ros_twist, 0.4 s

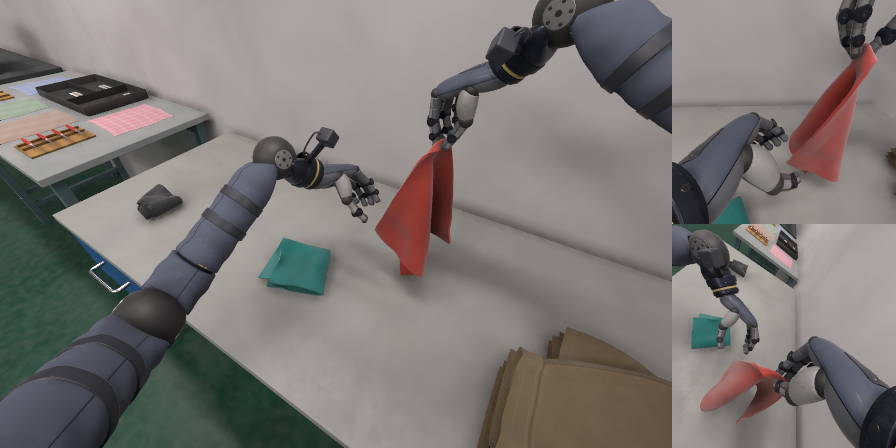R 617 -191 1152, 0 0 -100, 77 64 0, 1, tips 18 39 124, 22 56 126, 4 54 125, -12 49 122, -28 51 109. L 615 -68 1006, -28 -61 -74, -91 41 0, 50, tips 15 -14 125, 21 -79 125, 4 -79 125, -13 -79 122, -28 -82 110. Base. Head 0 42. Camera 134 0 1388, 74 0 -67, 0 -100 0

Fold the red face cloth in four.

right_twist: {linear: {x: 0.000, y: 0.000, z: 0.000}, angular: {x: 0.00, y: 0.00, z: 0.00}}
right_gripper: {position: 0.000}
right_thumb: {thumb_x: 0.000, thumb_y: 0.000, thumb_z: 0.000}
right_index: {index_x: 0.000, index_y: 0.000, index_z: 0.000}
right_middle: {middle_x: 0.000, middle_y: 0.000, middle_z: 0.000}
right_ring: {ring_x: 0.000, ring_y: 0.000, ring_z: 0.000}
right_little: {little_x: 0.000, little_y: 0.000, little_z: 0.000}
left_twist: {linear: {x: 0.000, y: 0.000, z: 0.000}, angular: {x: 0.00, y: 0.00, z: 0.00}}
left_gripper: {position: 0.050}
left_thumb: {thumb_x: 0.000, thumb_y: 0.000, thumb_z: 0.000}
left_index: {index_x: 0.000, index_y: 0.000, index_z: 0.000}
left_middle: {middle_x: 0.000, middle_y: 0.000, middle_z: 0.000}
left_ring: {ring_x: 0.000, ring_y: 0.000, ring_z: 0.000}
left_little: {little_x: 0.000, little_y: 0.000, little_z: 0.000}
cmd_vel: {linear: {x: 0.000, y: 0.000}, angular: {z: 0.000}}
head: {pan: 0.00, tilt: 0.00}
